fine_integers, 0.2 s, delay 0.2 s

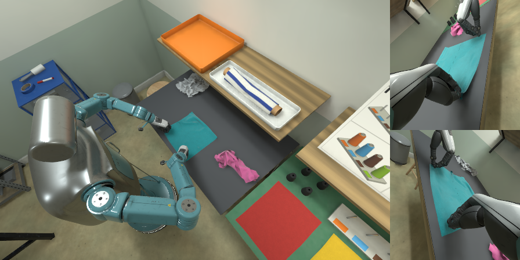R 435 -115 30, 0 0 -100, 77 64 0, 0, tips 14 45 125, 23 49 125, 5 47 126. L 440 121 29, 0 0 -100, -76 65 0, 0, tips 15 -44 122, 20 -54 124, 5 -52 123. Base. Camera 343 -572 1073, 21 47 -86, 79 -60 -13
43491,-11452,2956,-13353,-28430,-26,0,1415,4539,12487,2253,4906,12530,455,4692,12572,44050,12097,2914,13208,-28464,48,0,1453,-4371,12249,2036,-5434,12417,456,-5170,12315,0,0,0

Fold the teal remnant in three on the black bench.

43520,-11457,3253,-13360,-28416,-25,0,1558,4877,12181,2112,4625,12387,450,4819,12400,44035,12076,3189,13210,-28463,39,0,1813,-6335,11336,1974,-4025,11804,479,-4767,12099,4,1,0
